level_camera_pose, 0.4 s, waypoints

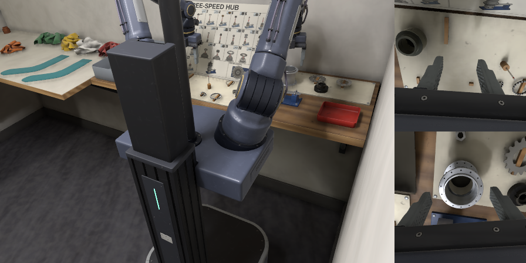R 338 558 1223, 0 100 0, 96 0 -27, 88. L -82 551 1321, 1 100 0, 86 0 -51, 50. Base. Camera 1501, -5 58 81, 100 9 0
R584640556500600500596500473088 L480638580501600500586500449050 B500500500

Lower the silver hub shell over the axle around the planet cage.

L458645594500600500586500449050
